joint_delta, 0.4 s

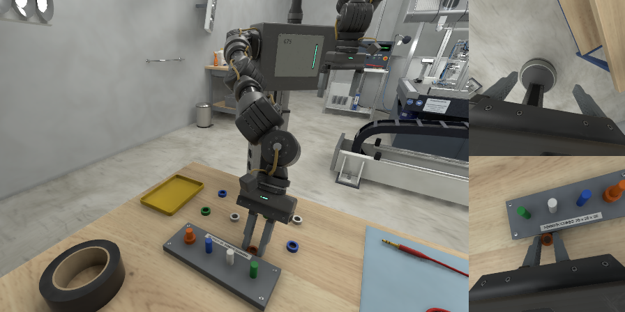R joints 72 14 -44 16 -39 -53 94, 785 -405 18, 34 -34 -88, -71 -70 0, 24. L joints 137 -9 -126 100 -39 39 -159, 456 -26 257, 0 0 -100, 0 -100 0, 110. Torso joints 751. Camera 1084 -534 390, -86 23 -45, 25 97 3

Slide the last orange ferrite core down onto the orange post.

R502510495524468490530491
